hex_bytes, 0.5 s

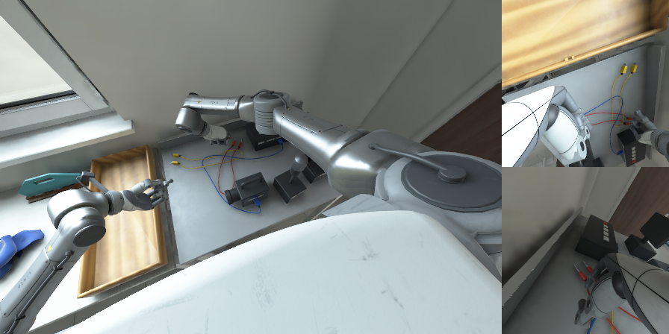R -153 648 549, -10 98 15, 97 6 22, 12, tips 16 31 122, 18 71 124, 7 47 80, -11 44 71. L -281 517 261, 74 14 66, 13 -99 6, 0, tips 23 -48 87, 19 -52 135, 7 -47 80, -11 -43 72. Base. Head -23 58. Camera 696, 0 85 53, 100 0 0

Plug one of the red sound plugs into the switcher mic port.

74AA2A79F6ACA16B40E2E800800800800800800800800800800800800800800800800800800FFF800800800800800800800800800800800800800800800800800
